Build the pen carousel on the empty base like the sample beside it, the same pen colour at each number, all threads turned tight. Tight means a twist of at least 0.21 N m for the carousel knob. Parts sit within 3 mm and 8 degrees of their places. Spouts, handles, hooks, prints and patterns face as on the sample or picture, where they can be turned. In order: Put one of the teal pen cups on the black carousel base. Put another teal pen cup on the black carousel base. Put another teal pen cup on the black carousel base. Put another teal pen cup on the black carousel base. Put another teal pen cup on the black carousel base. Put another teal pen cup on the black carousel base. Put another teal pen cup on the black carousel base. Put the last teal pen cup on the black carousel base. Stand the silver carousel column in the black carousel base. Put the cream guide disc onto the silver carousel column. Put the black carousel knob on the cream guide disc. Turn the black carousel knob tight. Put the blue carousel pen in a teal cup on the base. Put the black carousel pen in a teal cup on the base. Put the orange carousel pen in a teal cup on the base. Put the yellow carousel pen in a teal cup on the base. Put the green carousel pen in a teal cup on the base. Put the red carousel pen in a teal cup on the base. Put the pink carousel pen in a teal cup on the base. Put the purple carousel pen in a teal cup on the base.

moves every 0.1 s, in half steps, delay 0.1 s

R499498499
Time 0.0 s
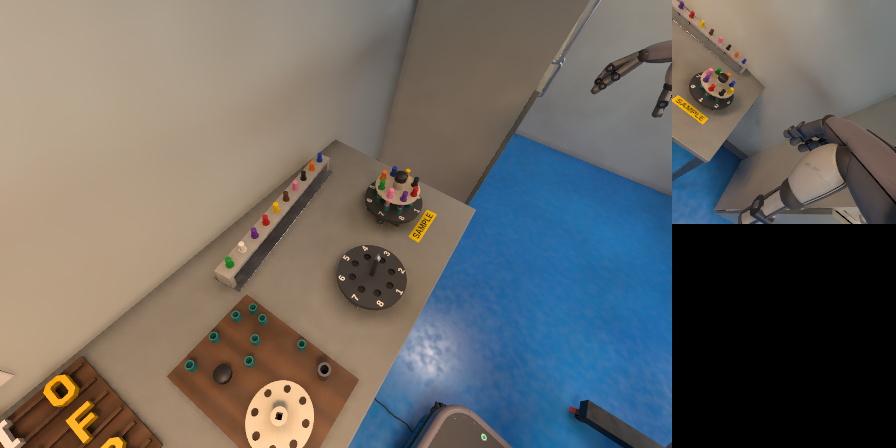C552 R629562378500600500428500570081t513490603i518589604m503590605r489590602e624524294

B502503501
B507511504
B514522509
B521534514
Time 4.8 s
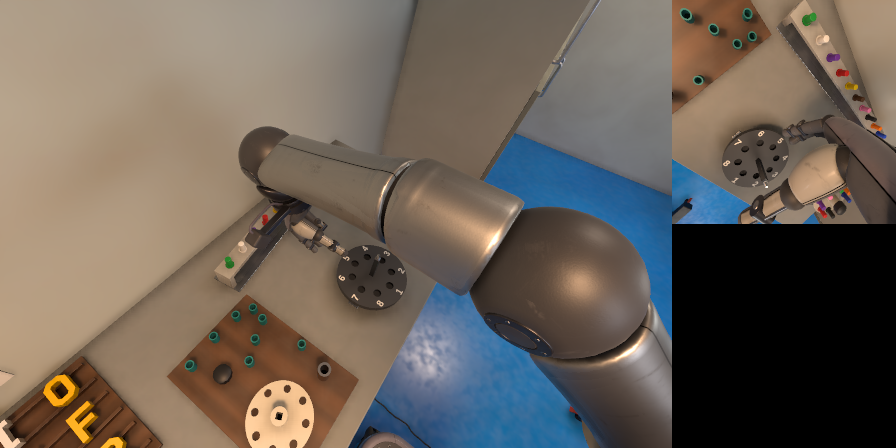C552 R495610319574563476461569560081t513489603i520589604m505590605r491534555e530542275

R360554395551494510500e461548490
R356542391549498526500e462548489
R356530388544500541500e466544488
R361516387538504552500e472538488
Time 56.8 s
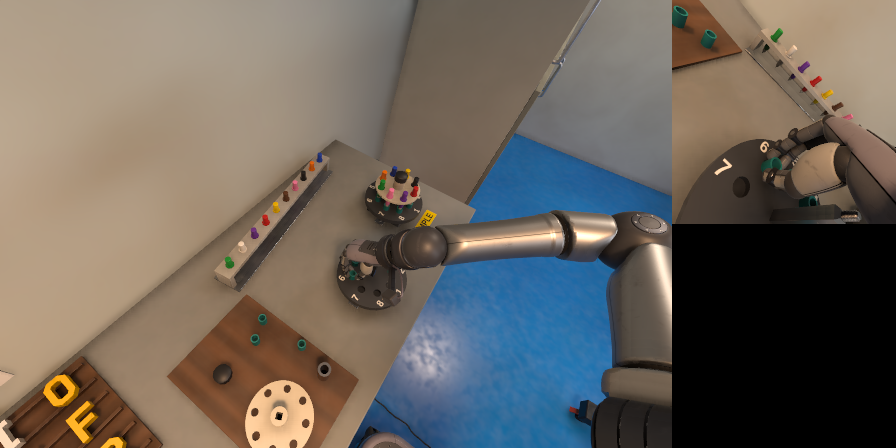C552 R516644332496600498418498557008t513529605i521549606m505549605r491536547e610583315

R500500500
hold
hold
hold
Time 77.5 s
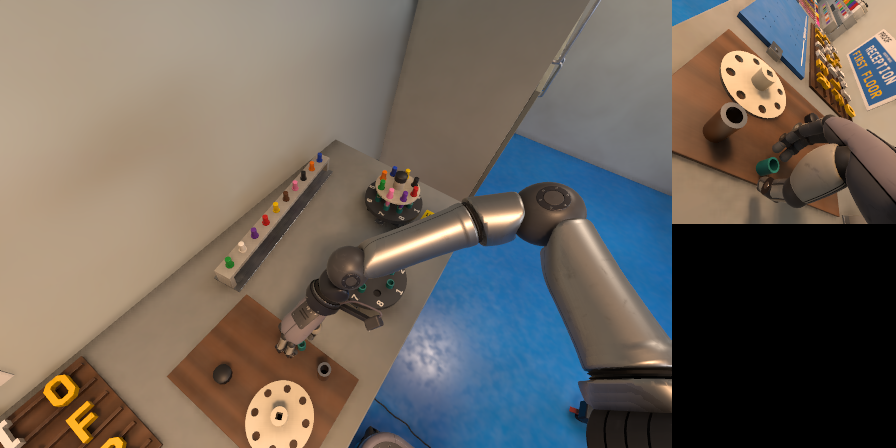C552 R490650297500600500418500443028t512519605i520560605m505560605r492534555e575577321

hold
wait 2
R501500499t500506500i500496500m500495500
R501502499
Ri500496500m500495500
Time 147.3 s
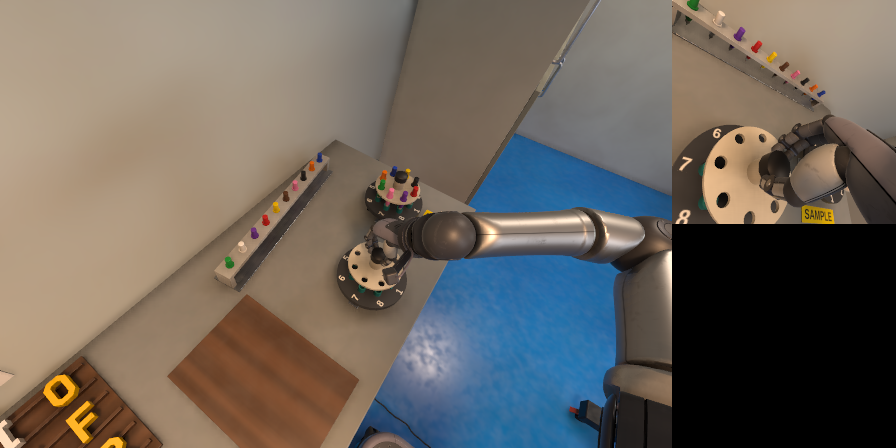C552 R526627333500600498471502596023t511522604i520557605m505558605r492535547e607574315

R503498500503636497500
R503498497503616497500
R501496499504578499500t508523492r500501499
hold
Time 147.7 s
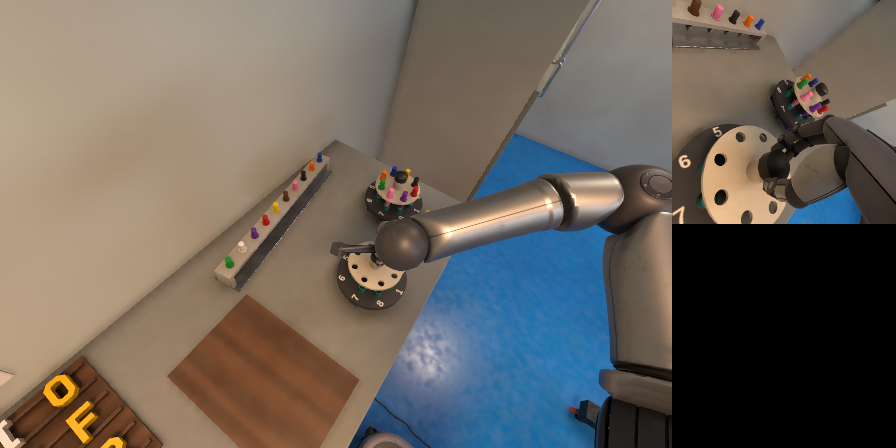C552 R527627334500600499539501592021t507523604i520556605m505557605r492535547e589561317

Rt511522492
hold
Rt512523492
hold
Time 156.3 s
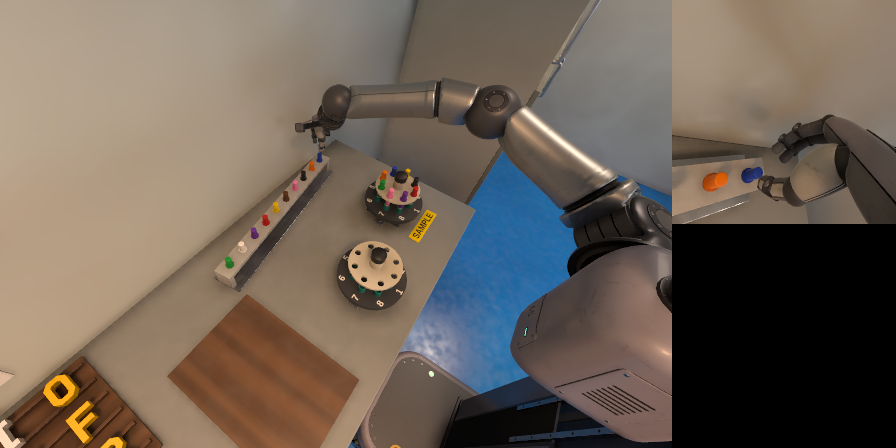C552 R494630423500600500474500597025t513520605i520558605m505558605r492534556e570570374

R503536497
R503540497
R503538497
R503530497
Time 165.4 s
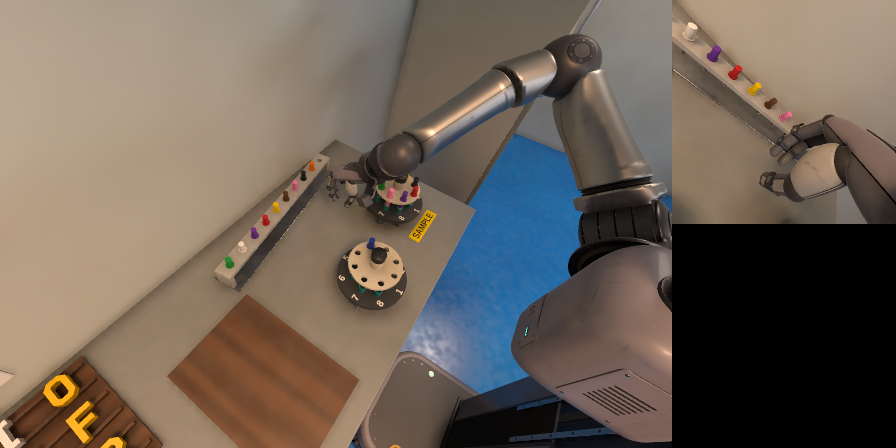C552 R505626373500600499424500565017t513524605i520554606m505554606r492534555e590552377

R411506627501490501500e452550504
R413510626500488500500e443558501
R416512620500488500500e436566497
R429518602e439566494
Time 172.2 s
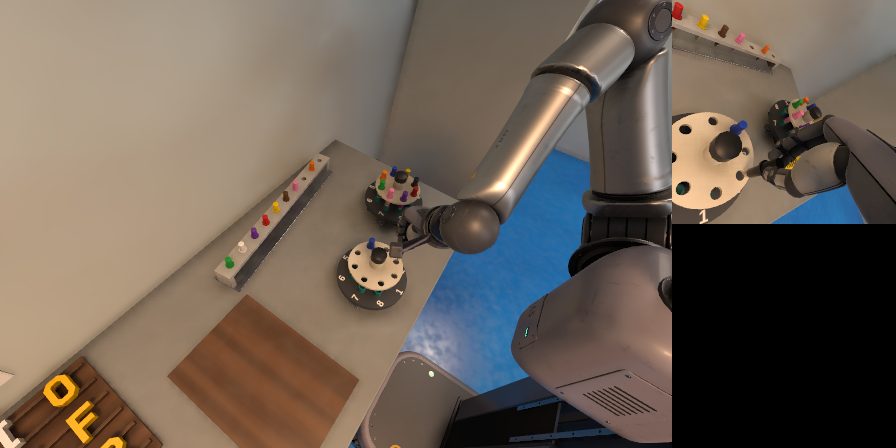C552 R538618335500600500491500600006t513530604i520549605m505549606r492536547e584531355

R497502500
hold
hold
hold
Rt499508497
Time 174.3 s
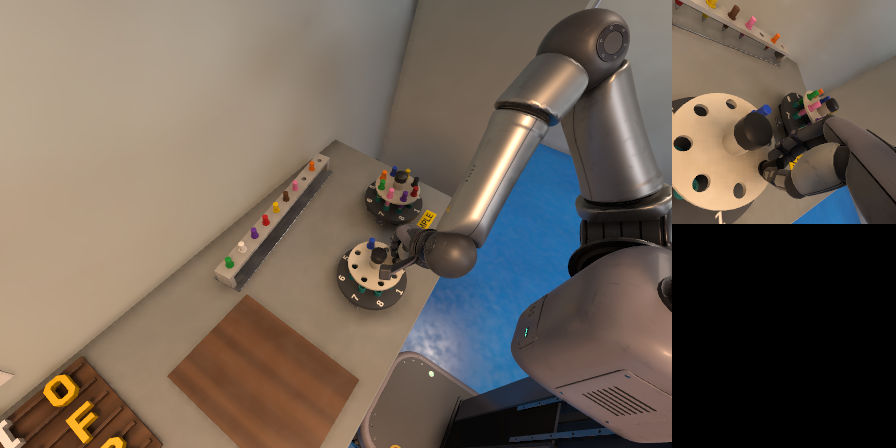C552 R538631335502600503491497600006t512530604i520548605m505549606r492536547e573536352

hold
hold
R501498499
hold
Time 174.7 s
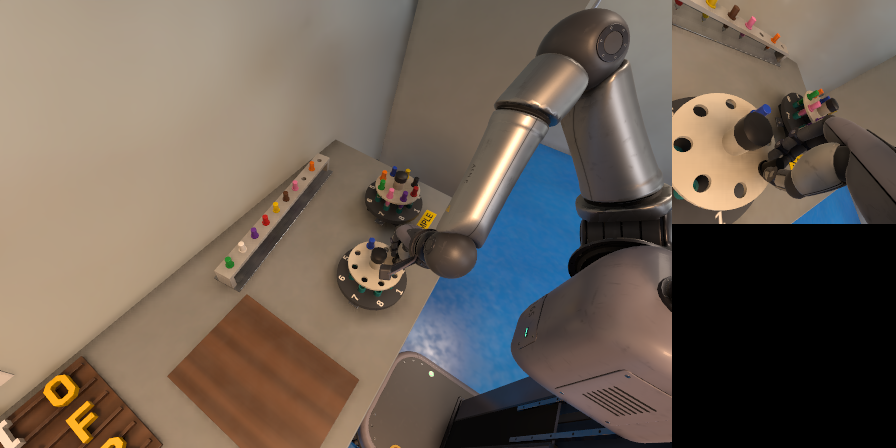C552 R538631335502600503491497600006t512530604i520548605m505549606r492536547e573536352

hold
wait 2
Rt500505499i500498500m500496499
R500502497t500501500i500499500m500499500
Rt500499500i500501500m500501500
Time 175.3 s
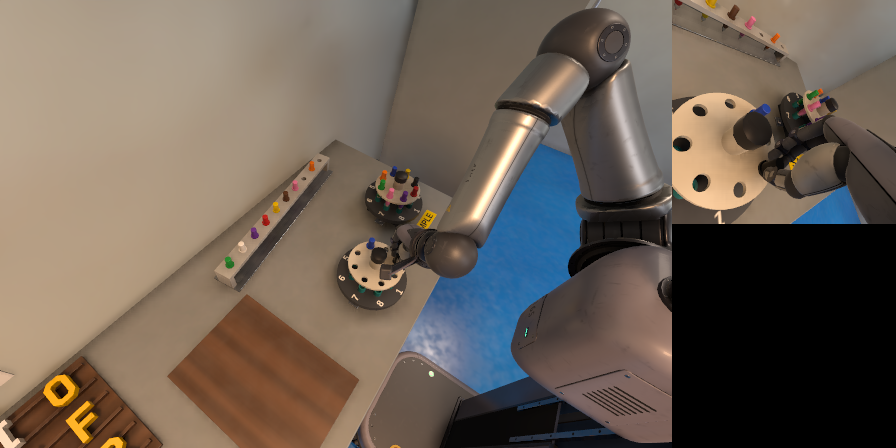C552 R538631335502600503491497600007t512530604i520549605m505549606r492536547e574536352

R499498499t500498500i500503500m500503500
R500482500t500497500i500504500m500504500
R497464503t500497500i500504500
R487452521i500502500m500503500r500499502
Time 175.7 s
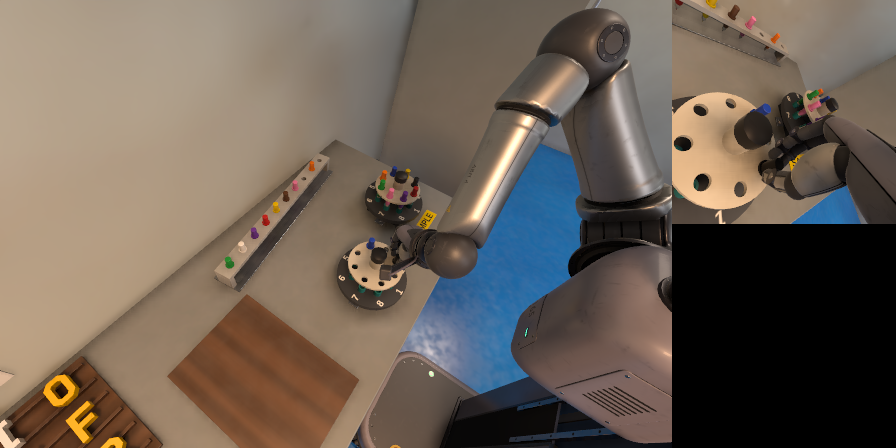C552 R538630335502600503491497600012t512527605i520552605m505552606r492536547e575535352

R473450542500496500500i500501500m500502499r500499504e544490530
R454460574499494499500t500499500m500501499r500499504e544502544
R437474600497494500500r500499505e537516551
R427488618499492501500r500499504e527524552
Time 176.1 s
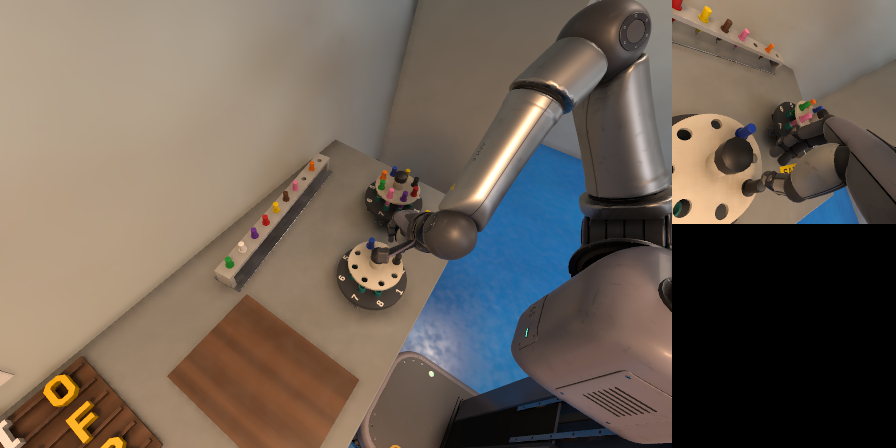C552 R532623344502600502489498599016t512525604i520553605m505554605r492534552e581534357

R423498625499492501500i500501500e515532549
R422504628500492500500r500500502e506536544
R421508629501492501500e497540538
R422510631501492501500e489544535
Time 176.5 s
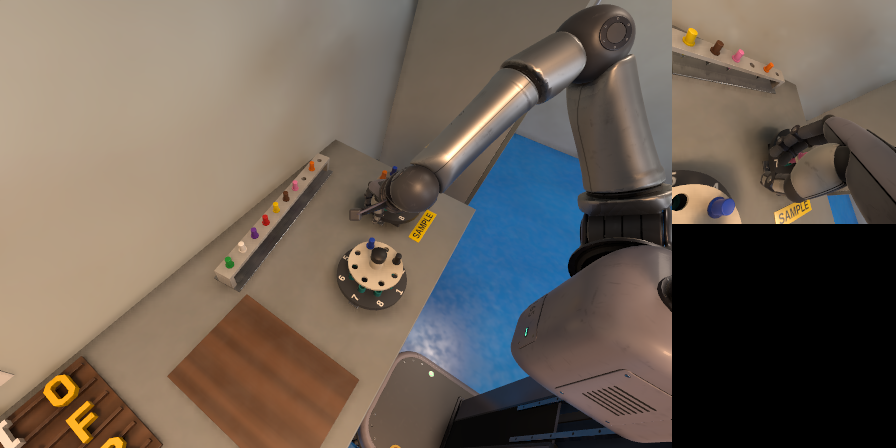C552 R522623361502600501485500599016t512525604i520554605m505554605r492534555e583539364

R421510629500492503500e483546532
R421510629500492503500e476550528
R421512629500492503500e470554523
R420512628500492503500e463560519
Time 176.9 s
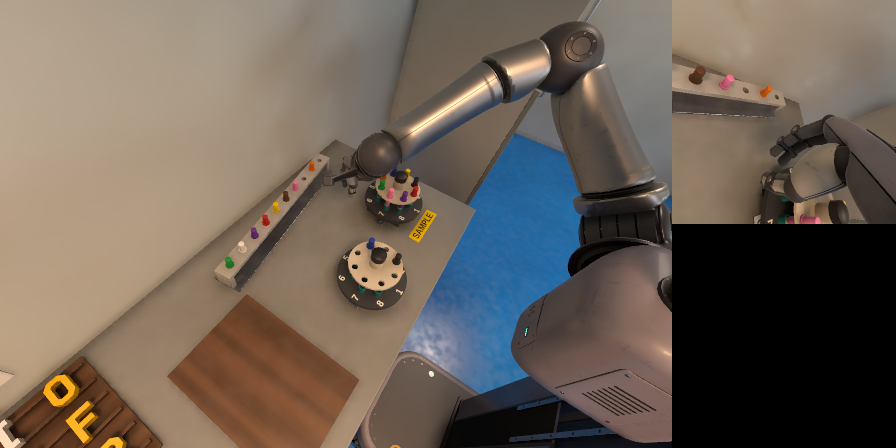C552 R510624381501600500481500598017t512525604i520554605m505554605r492534556e580547369

R420512628500492503500e456566514
R420514625500492503500e449576510
R423518619500492503500
R436522598501492501500
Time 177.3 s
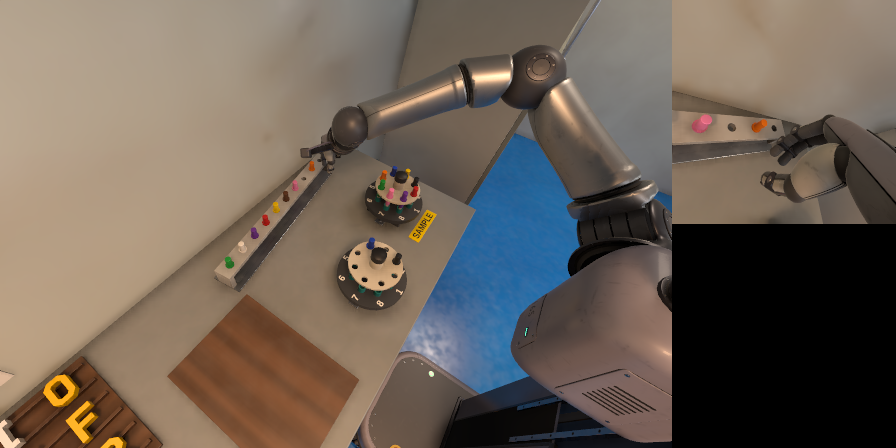C552 R498626401501600499478501597017t512525604i520554605m505554605r492534556e573557371

R451524573501494501500
R470518542
R485510519
hold
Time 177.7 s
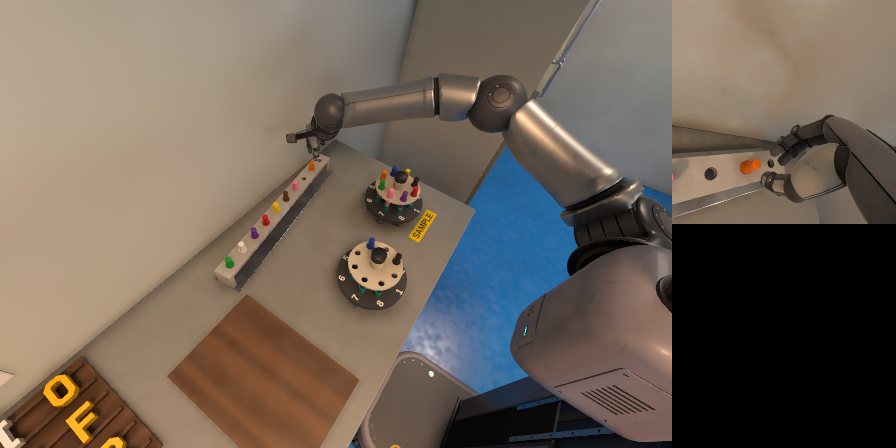C552 R490630413501600499475501597017t512525604i520554605m505554605r492534556e567566370

hold
hold
hold
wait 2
R500496494
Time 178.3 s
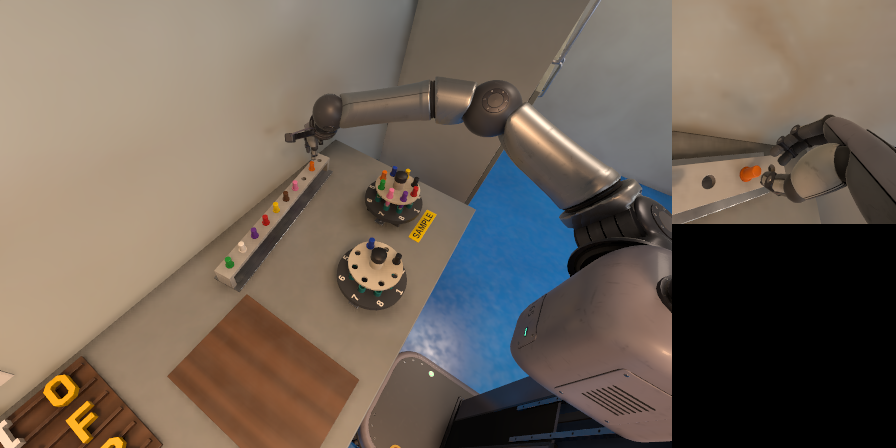C552 R490630413500600500475500597017t512525604i520554605m505554605r492534556e567566370

hold
hold
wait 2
R500510497t500495500i500504500m500504500
R500524497
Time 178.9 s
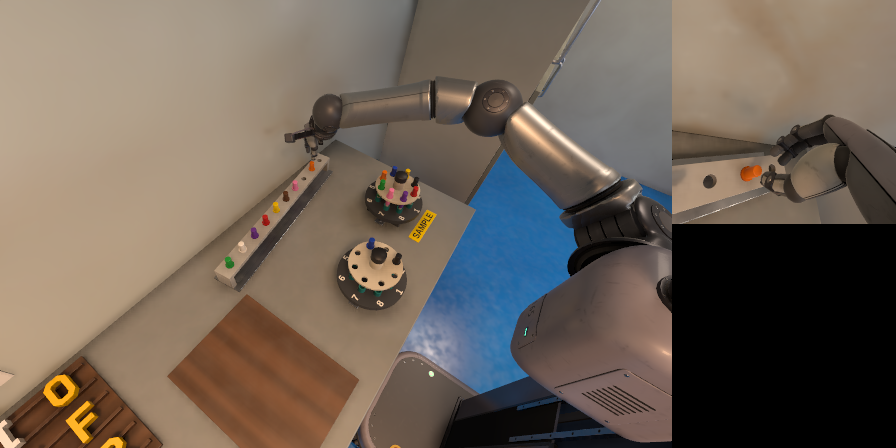C552 R490630413500600500475500597018t512524605i520555605m505555605r492534556e567566370

R500538497
R500542497
R500538497
R500530497
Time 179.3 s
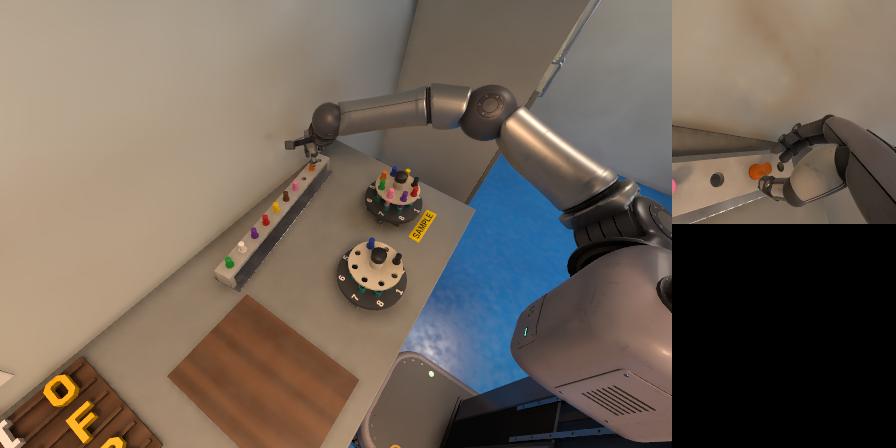C552 R490637413500600500475500597025t512520604i520558605m505558605r492534556e566569370

R500518497
hold
hold
hold
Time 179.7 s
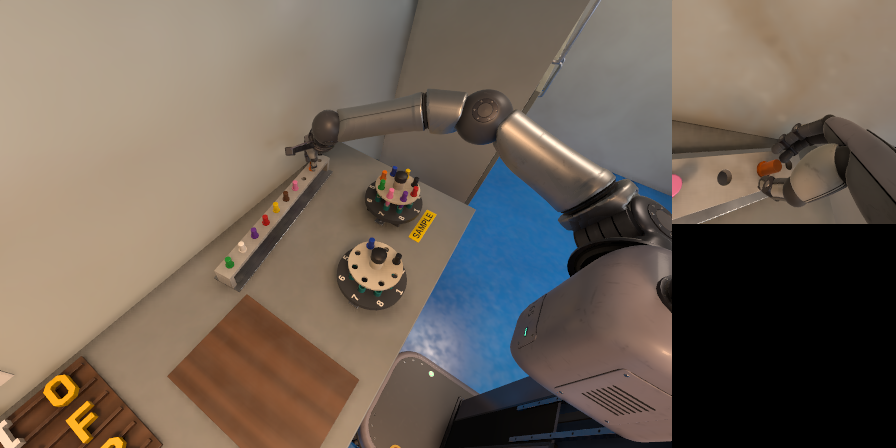C552 R490639413500600500475500597025t512520604i520558605m505558605r492534556e565570369

hold
R500500497t501505500i500495500m500495500
hold
R501500499t500505500i500495500m500495500
Rt500504500i500495500m500495500
Rt500504500i500495500m500495500
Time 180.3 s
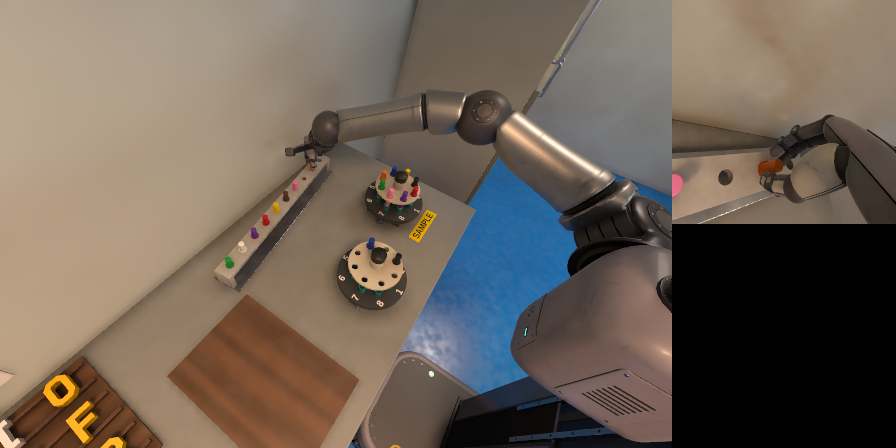C552 R490639413500600500475500597015t513525604i520553605m505553605r492534556e565571369

Rt500504500i500494500m500495500
R500498497t500504500i500494500m500495500
R500496497t500499500i500494500m500499500
R500480497t500504499i499498499m500498499
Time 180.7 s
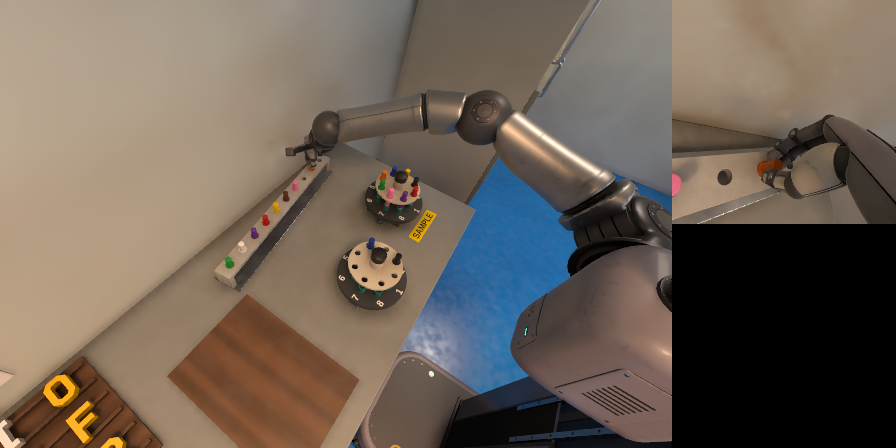C552 R490639413500600500475500597007t513528605i521547606m505548606r492534556e565571369

R502458496t501509497i499498498m500497498r500500498
R502432496t501510497
R503414492t501507498r500500497e518460502
R509414472500504500500e525450501
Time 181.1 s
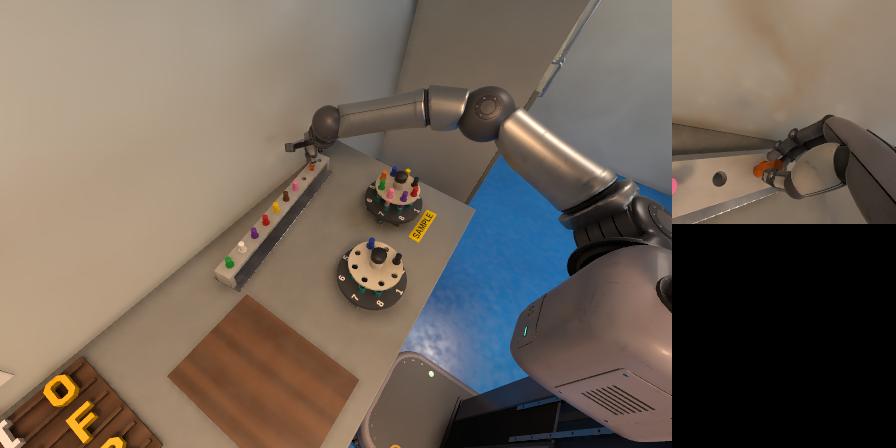C552 R490632413500600500475500597006t513529604i520547605m506548605r492534553e566566369

R520422448500508500500i499497499r500500498
R532438415500514500500r500500498
R542450390500516500500t500506498r500500498
R549464371500518500500t500507498i499496499r500500498e533426483
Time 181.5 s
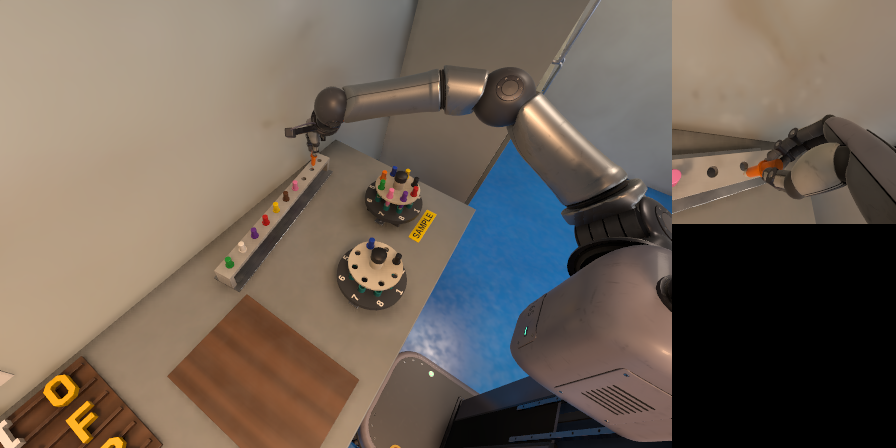C552 R492622405500600500479500598006t513529604i520547605m506548605r492534551e571556369

R552474363500518500500t500508498m499496498r500501498e529434478
R555482360499518499500r500501498e522442474
R555486360499518499500r500501498e514448468
R554488359499518499500e507452463
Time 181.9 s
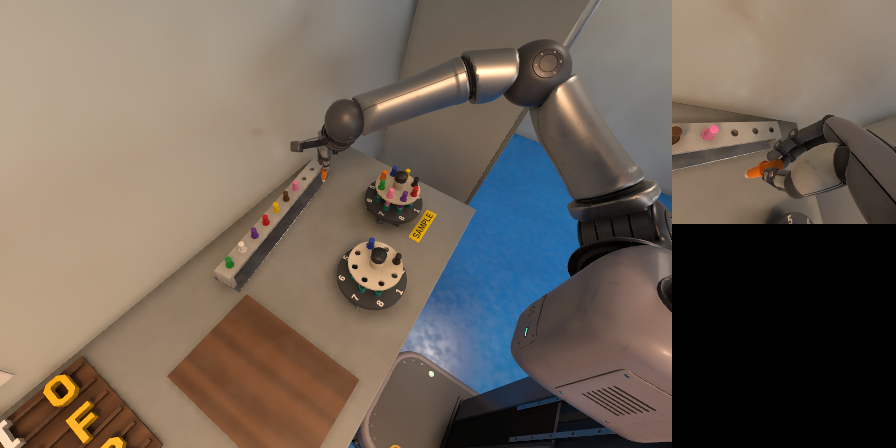C552 R500618385499600500488500599006t513529604i520547605m505548605r492535549e575546365

R554488359500518497500r500501499e501456460
R555490357499520499500e496460457
R554490359500520500500e492464453
R554494362500518500500e486468450
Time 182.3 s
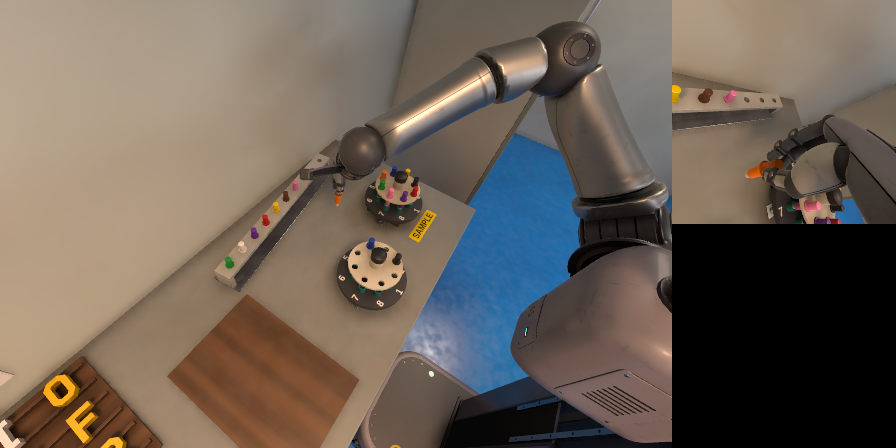C552 R508616364499600500498500600006t513529604i520547605m505548605r492536547e575540359

R551498367501518499500e482474448
R543504388500514497500
R532510415499512499500
R520510448
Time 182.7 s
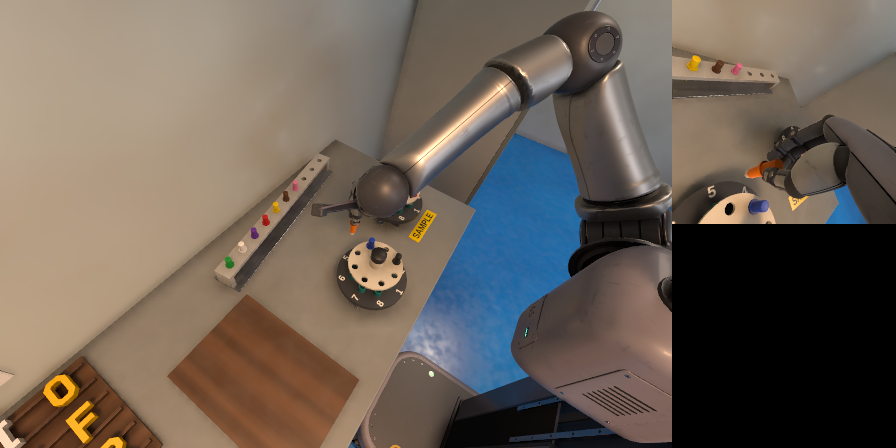C552 R516617343500600500507500600006t513529604i520547605m505548605r492536547e572536351

R511508473
hold
hold
hold
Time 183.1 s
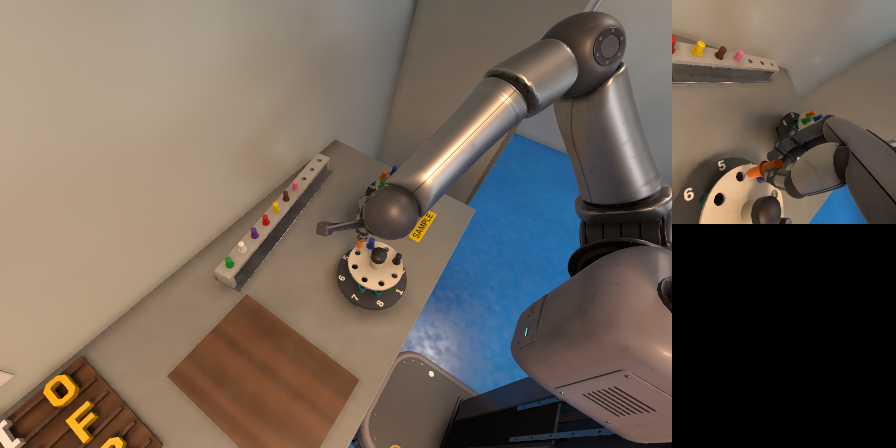C552 R517618340500600499509501600006t513529604i520547605m505548605r492536547e571536350

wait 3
R500500500
hold
hold
R500506500501500499500
R500514500500500497500
R500526500
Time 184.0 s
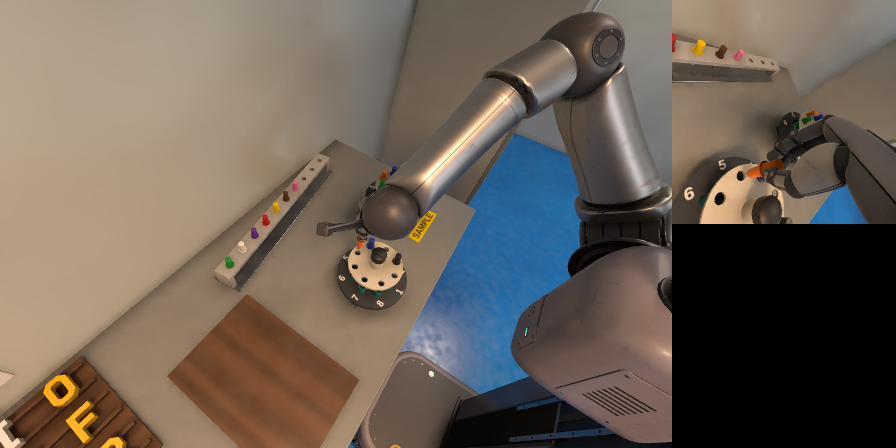C552 R518619340500600500509500600006t513529604i520547605m505548605r492536547e571536350

R499538499
R499548499501500499500e476522501
R500554500t499508497r500500499
R501550499
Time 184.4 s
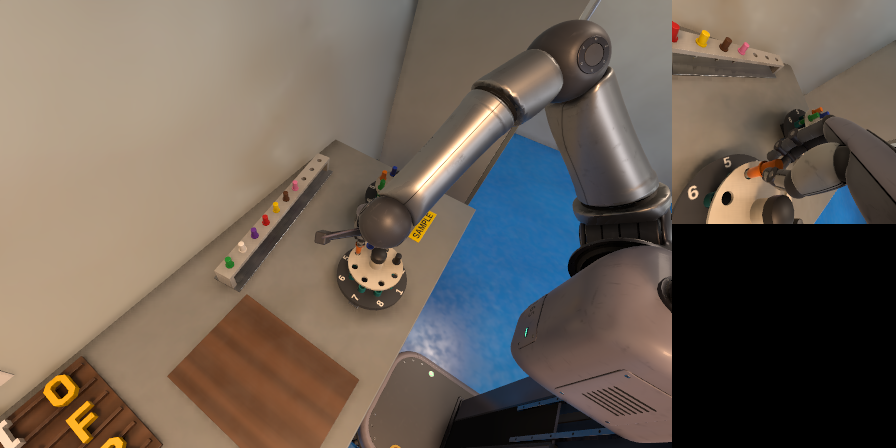C552 R517625340501600500509500600006t513530604i520547605m505548605r492536547e568539350

R501542499
R501526499
hold
hold
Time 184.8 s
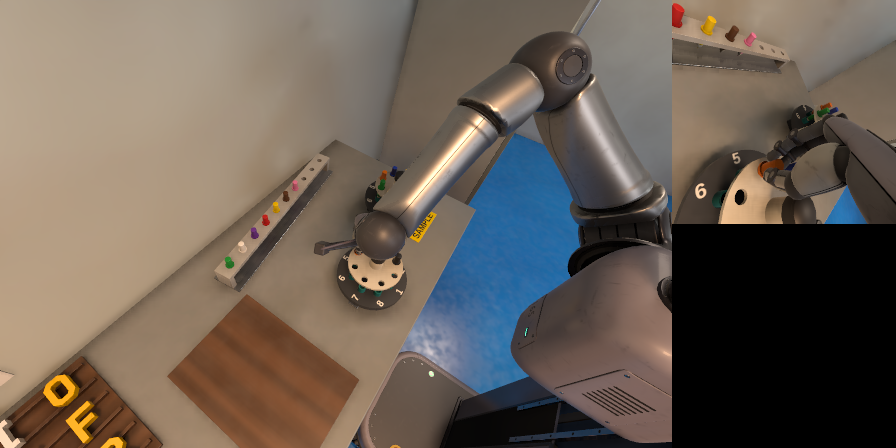C552 R517630340502600500509500600005t512530604i520547605m505549605r492536547e565542349

hold
hold
R500500497t500504499i499498499m500498499
R500502497t501500500i500499500m500499500
Rt500498500i500502500m500501500
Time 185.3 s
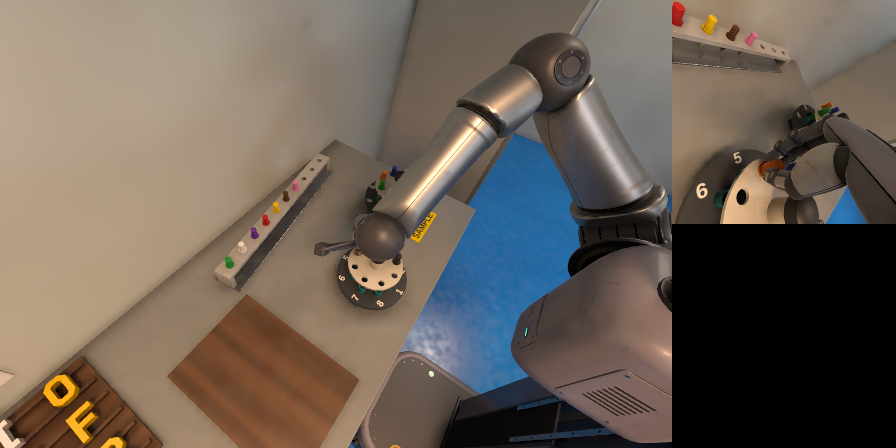C552 R517631340501600500509500600006t512529604i520547605m505549605r492536546e565542349

R500498500t500497500i500503500m500503500
R500482500500498500500t500497500i500504500m500505500
R497460503500494500500
R484442509500484500500i500504500r500499504e531478512
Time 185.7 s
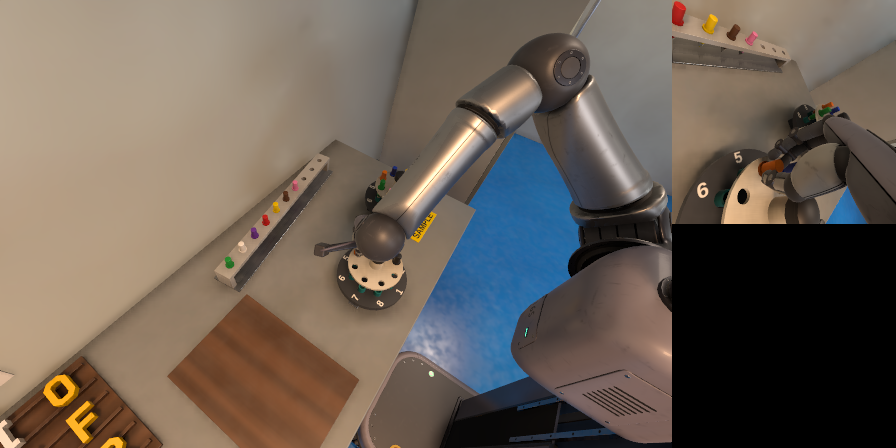C552 R517630340502600500508500600013t512526604i520551606m505552605r492536546e566541349

R470434520499474501500r500498505e535480519
R444444539499464501500r500498507e525494526
R419460557499456501500e513508529
R403482569500450500500m501500500r500500503e499526531
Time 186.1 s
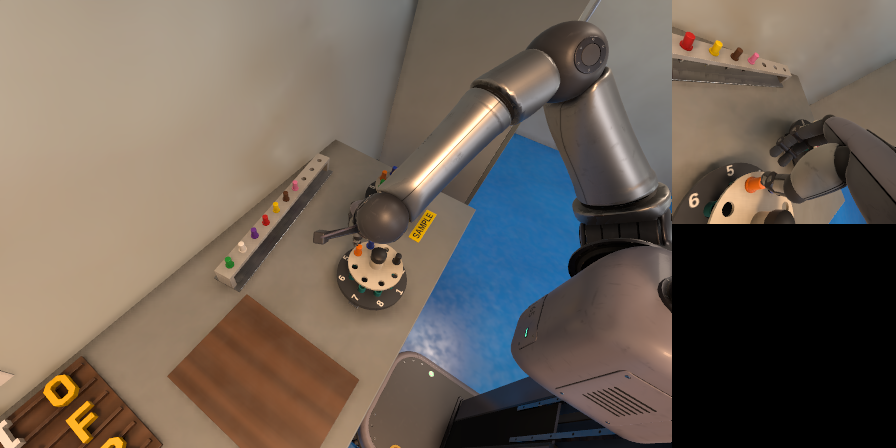C552 R512621344501600499495501600016t512525604i520554605m505554605r492534553e570539353

R396500576501448501500r500500502e488538531
R394512577501448501500e482546531
R393520579501448501500e476554528
R391526577500448503500e472560526
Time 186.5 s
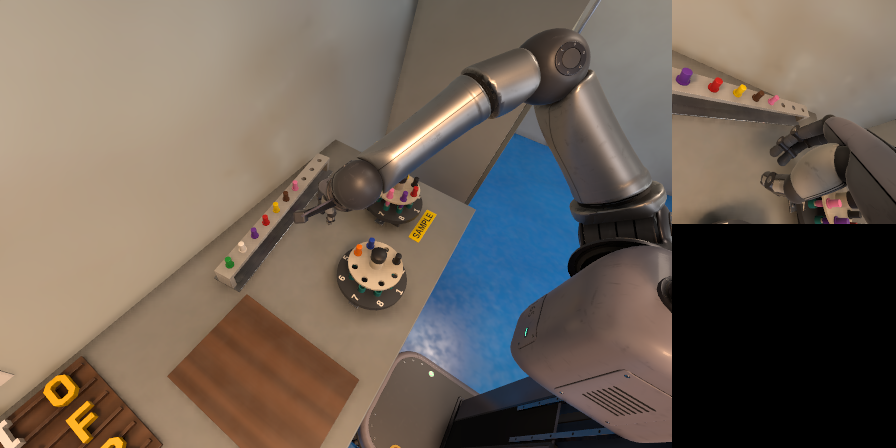C552 R496621355501600499468501595016t512525604i520554605m506554605r492534555e568545357

R393530576500448503500e470568523
R394532575500448503500e467574520
R400534572501450501500e466582516
R417534561503456503500
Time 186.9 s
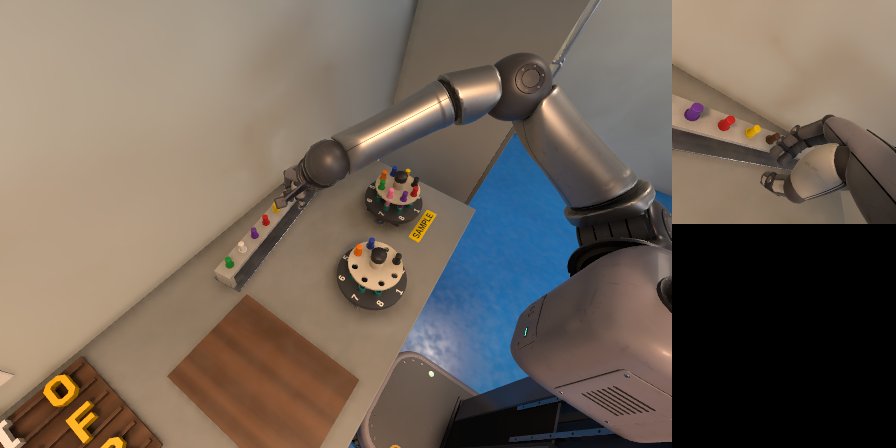C552 R480625367501600499444502583016t512525604i520554605m506554605r492534555e563556360

R438534545503466503500
R462524524500478503500
R481514509
hold
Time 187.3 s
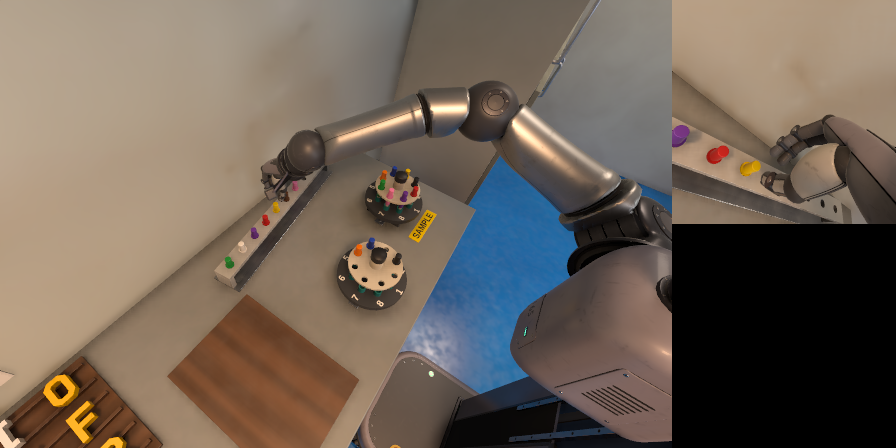C552 R470630374501600500430501572016t512525604i520554605m506554605r492534555e559564361

hold
hold
hold
hold
R501498499
